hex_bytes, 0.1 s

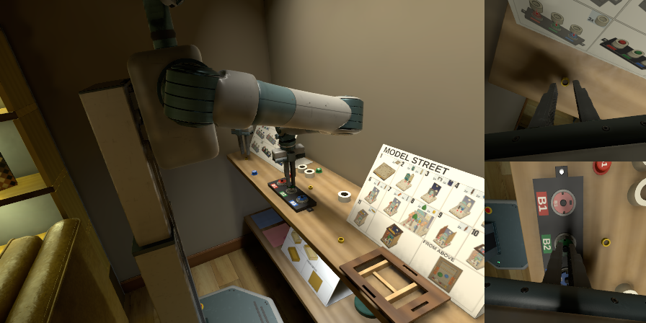R 128 591 1025, 0 100 0, 98 0 17, 11. L -69 604 1473, 0 100 0, 81 0 -58, 31. Base. Camera 652, -6 41 91, 99 14 0

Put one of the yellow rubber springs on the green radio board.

8017FE8268017FF7F2FFF803801869800800800C13800800800
